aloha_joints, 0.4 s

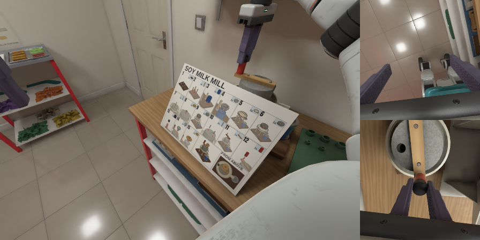R joints 117 52 -98 43 91 -112 164, 506 -538 288, 0 0 -100, -11 99 0, 29. L joints 145 27 -115 85 -43 99 -129, 416 146 373, 0 0 -100, 0 -100 0, 128. Torso joints 398. Base. Head -30 43. Camera 142 -42 492, 63 -37 -68, -50 -87 0
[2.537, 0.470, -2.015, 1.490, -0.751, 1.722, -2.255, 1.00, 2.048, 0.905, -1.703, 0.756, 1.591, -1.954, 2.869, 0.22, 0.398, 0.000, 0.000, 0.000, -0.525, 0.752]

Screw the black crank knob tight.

[2.537, 0.470, -2.015, 1.490, -0.751, 1.722, -2.255, 1.00, 2.048, 0.905, -1.703, 0.756, 1.592, -1.954, 2.869, 0.34, 0.398, 0.000, 0.000, 0.000, -0.525, 0.752]
